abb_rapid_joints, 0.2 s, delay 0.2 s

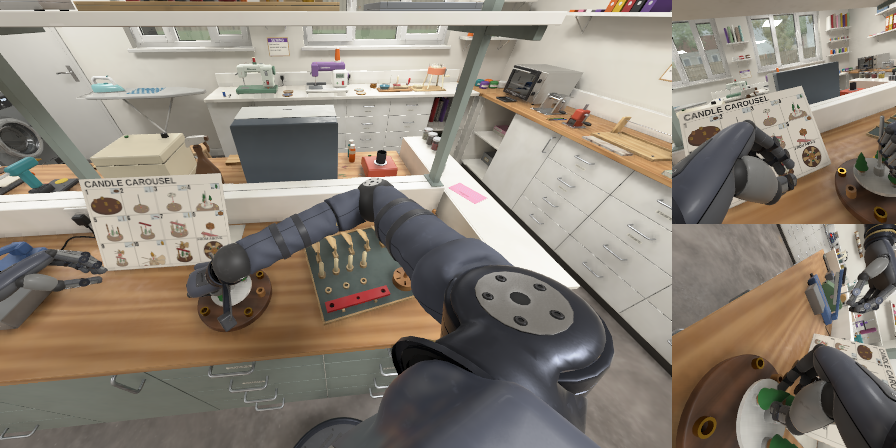R joints 74 31 -94 107 36 -56 25, 548 -33 107, 34 -22 -91, 53 85 -1, 5, tips 15 32 124, 16 60 125, 6 44 74, -10 40 66, -22 39 59. L joints 64 32 -53 52 122 -61 -42, 685 152 212, -9 -62 -78, -69 60 -40, 5, tips 15 -37 125, 21 -57 126, 4 -57 126, -12 -57 122, -28 -60 109. Torso joints 781. Base. Head -41 43. Camera 112 -55 638, 55 -48 -68, -66 -75 0
T_ROB_R: MoveAbsJ [74.3,31.3,-94.4,106.8,36.3,-56.5,25.1], vmax, fine, tool0;
T_ROB_R: g_MoveTo 5.2;
T_ROB_R: Set_thumb [15.1,31.9,124.0];
T_ROB_R: Set_index [15.8,60.3,125.1];
T_ROB_R: Set_middle [6.3,44.0,74.1];
T_ROB_R: Set_ring [-9.9,40.1,65.6];
T_ROB_R: Set_little [-21.5,39.4,59.2];
T_ROB_L: MoveAbsJ [64.2,32.3,-52.7,51.6,121.8,-61.3,-41.7], vmax, fine, tool0;
T_ROB_L: g_MoveTo 4.7;
T_ROB_L: Set_thumb [15.0,-37.1,124.5];
T_ROB_L: Set_index [21.0,-56.6,125.5];
T_ROB_L: Set_middle [4.1,-57.0,125.6];
T_ROB_L: Set_ring [-12.5,-57.5,121.9];
T_ROB_L: Set_little [-27.8,-59.8,109.3];
Set_torso [781.5];
Set_base [0.0,0.0,0.0];
Set_head [-41.4,43.0];

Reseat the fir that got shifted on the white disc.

T_ROB_R: g_MoveTo 0.0;
T_ROB_R: Set_thumb [15.8,36.0,122.8];
T_ROB_R: Set_index [15.9,56.8,124.8];
T_ROB_R: Set_middle [6.3,44.0,69.0];
T_ROB_R: Set_ring [-9.9,40.6,61.9];
T_ROB_R: Set_little [-20.6,39.9,55.4];
T_ROB_L: g_MoveTo 5.2;
T_ROB_L: Set_thumb [14.7,-36.3,125.1];
T_ROB_L: Set_index [21.0,-56.8,125.6];
T_ROB_L: Set_middle [4.1,-57.1,125.6];
T_ROB_L: Set_ring [-12.5,-57.4,121.9];
T_ROB_L: Set_little [-27.8,-59.0,109.3];
Set_head [-41.3,43.0];
